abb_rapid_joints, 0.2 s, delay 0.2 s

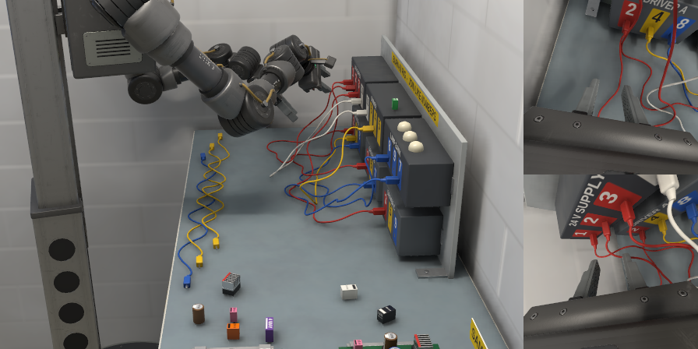R joints 39 -5 -52 80 -11 -54 101, 637 143 209, 67 47 -57, -17 -66 -74, 37. L joints 9 15 -7 103 -40 -61 39, 566 228 92, 63 -17 -76, -26 -97 0, 37. Torso joints 929. Base. Camera -42 -1721 813, 23 88 -41, 96 -26 -2
T_ROB_R: MoveAbsJ [38.7,-4.7,-51.9,79.6,-11.1,-54.2,101.2], vmax, fine, tool0;
T_ROB_R: g_MoveTo 36.9;
T_ROB_L: MoveAbsJ [8.6,14.6,-6.7,103.1,-40.5,-61.4,39.4], vmax, fine, tool0;
T_ROB_L: g_MoveTo 36.9;
Set_torso [929.0];
Set_base [0.0,0.0,0.0];

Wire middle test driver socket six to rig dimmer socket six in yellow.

T_ROB_R: MoveAbsJ [38.6,-4.7,-52.1,80.0,-10.9,-54.5,101.1], vmax, fine, tool0;
T_ROB_L: MoveAbsJ [8.4,14.6,-6.6,103.3,-40.5,-61.3,39.4], vmax, fine, tool0;
Set_base [-60.6,1.5,-2.7];
